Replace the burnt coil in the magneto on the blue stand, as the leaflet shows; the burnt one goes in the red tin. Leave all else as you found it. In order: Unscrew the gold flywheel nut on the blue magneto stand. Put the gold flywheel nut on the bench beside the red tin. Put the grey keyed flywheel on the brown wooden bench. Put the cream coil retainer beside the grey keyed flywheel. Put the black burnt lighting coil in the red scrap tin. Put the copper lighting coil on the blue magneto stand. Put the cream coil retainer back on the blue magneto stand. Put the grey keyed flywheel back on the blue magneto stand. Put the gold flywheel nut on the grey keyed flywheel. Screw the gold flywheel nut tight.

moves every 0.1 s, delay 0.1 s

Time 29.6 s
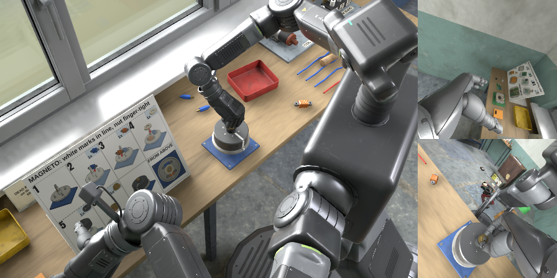C554 R510778463499600499593500462005t515533625i516562625m507545563r489542556l478542551e548698499 L427694324435565538539486591096t515512623i521394624m504394625r487393622l472396602e509657263

R501500501501457500500
R500499501501478500500
hold
hold
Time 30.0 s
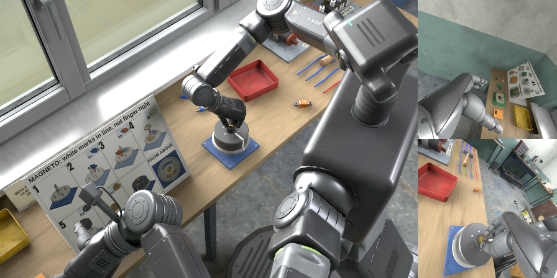C554 R510778463500600500598500521005t515533625i516561625m507545563r489542556l478542551e541696494 L427694324435565538539486591096t515512623i521394624m504394625r487393622l472396602e509657263

hold
R500500501500501500500t501508498i501492498
R500500501500505500500t501500500i500499500
R500500500500522500500t500499500i500501500
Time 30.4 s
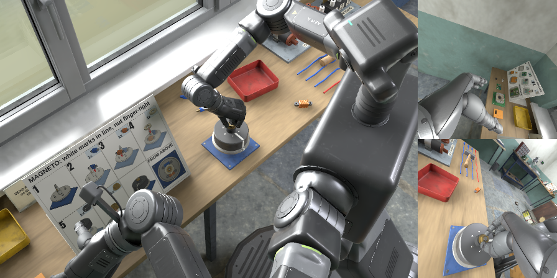C554 R510778463500600500598500521005t514533625i516562625m507545563r489542556l478542551e541696494 L428694324435565538539486591096t515512623i521394624m504394625r487393622l472396602e509657263

R500500500500541500500t500498500i500501500e514506510
R501500501499550500500t500498500i500502500
R500500501499552501500t501497500i500502500
R500500501500552501500t501494499i500504499m500498503r500500503l500498503e530504519
